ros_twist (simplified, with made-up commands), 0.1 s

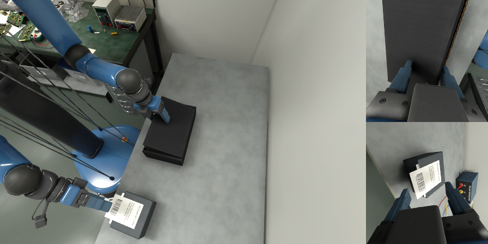R 479 -258 125, 72 1 -69, 69 1 72, 76. L 529 101 115, 29 3 -96, -95 -7 -29, 61. Base. Camera 758 -195 733, -19 44 -88, 94 33 -4

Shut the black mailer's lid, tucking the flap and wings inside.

right_twist: {linear: {x: 0.030, y: 0.004, z: -0.036}, angular: {x: 0.00, y: 0.00, z: 0.00}}
right_gripper: {position: 0.076}
left_twist: {linear: {x: -0.011, y: 0.001, z: -0.026}, angular: {x: -0.08, y: 0.46, z: 0.01}}
left_gripper: {position: 0.060}
cmd_vel: {linear: {x: 0.000, y: 0.000}, angular: {z: 0.00}}
